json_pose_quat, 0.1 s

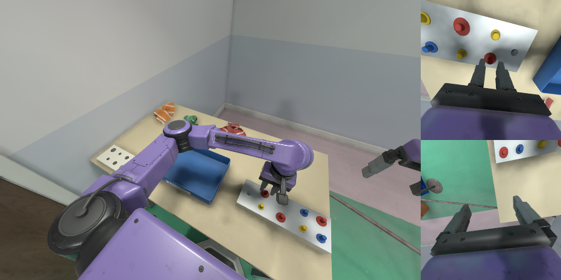R 499 -312 1038, 0 0 -100, 0 100 0, 94. L 406 -51 886, 0 0 -100, 0 100 0, 26. Base. Head 28 48. Camera 120 37 1390, 59 31 -74, 47 -88 0
{"right": {"position": [0.499, -0.312, 1.038], "rotation": [0.000, 0.000, 1.000, 0.000], "gripper": 0.094}, "left": {"position": [0.406, -0.051, 0.886], "rotation": [0.001, 0.002, -1.000, 0.002], "gripper": 0.026}, "base": [0.000, 0.000, 0.000], "head": [0.489, 0.839]}

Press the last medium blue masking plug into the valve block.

{"right": {"position": [0.498, -0.312, 1.038]}, "left": {"position": [0.412, -0.018, 0.918], "rotation": [0.002, 0.002, -1.000, 0.001]}}
